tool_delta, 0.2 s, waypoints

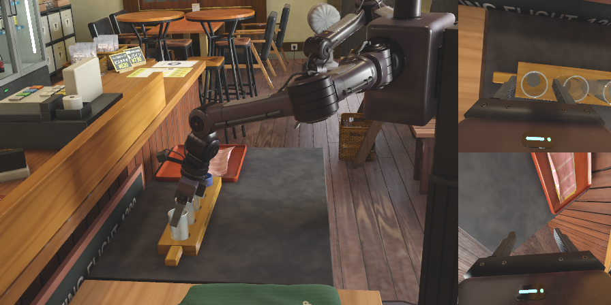R 181 589 1884, -43 87 26, -75 -50 44, 80. L -164 649 1277, -37 93 4, 11 0 99, 76. Base. Camera 744, -2 35 94, 100 5 0

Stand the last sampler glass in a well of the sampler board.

R500500500500500500500 L505500468500500500500 B500500500
